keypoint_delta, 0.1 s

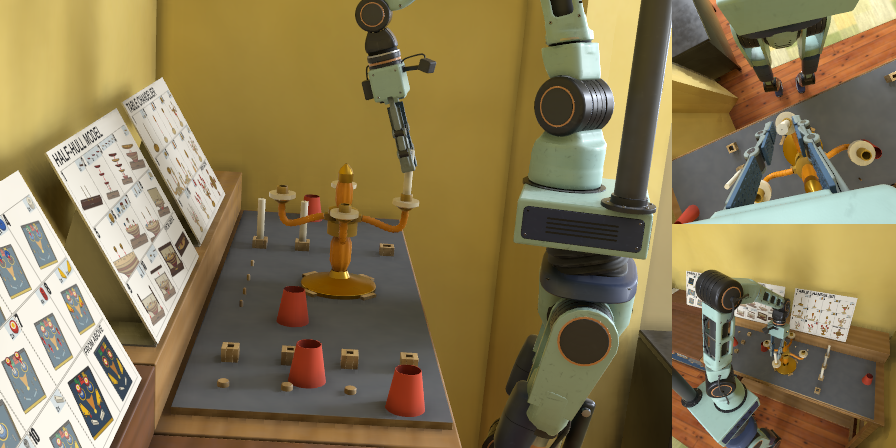R 159 338 1800, 30 95 -5, -16 0 -99, 32. Base. Camera 1418, 2 26 97, 100 -6 0

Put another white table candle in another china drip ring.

R500497500 B500500500
